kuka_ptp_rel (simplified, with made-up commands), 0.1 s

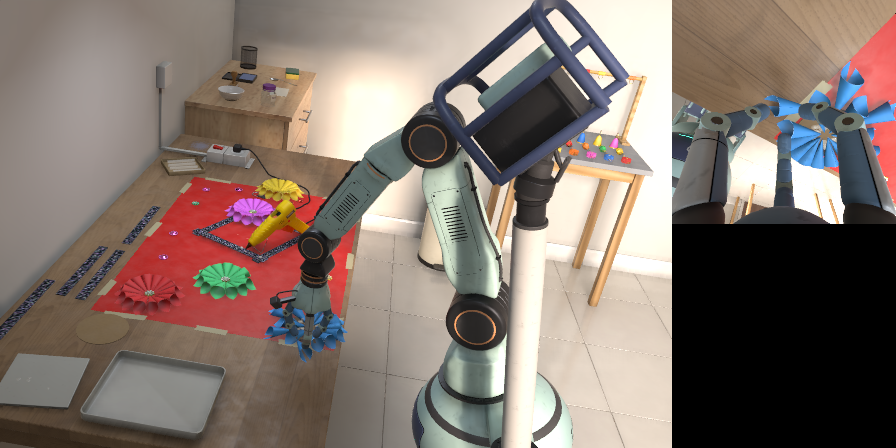R joints 14 8 133 4 27 64, 310 -90 805, 1 -2 -100, 14 -99 3, 39, tips 0 -27 147, 24 14 147, -23 14 147. Torso joints 158. Base. Camera 218 1137 1722, 4 -89 -45, -99 -11 13

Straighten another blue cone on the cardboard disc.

PTP_REL {A1 0.66, A2 0.34, A3 -0.58, A4 2.35, A5 1.33, A6 7.99}
GRIP(38.7)
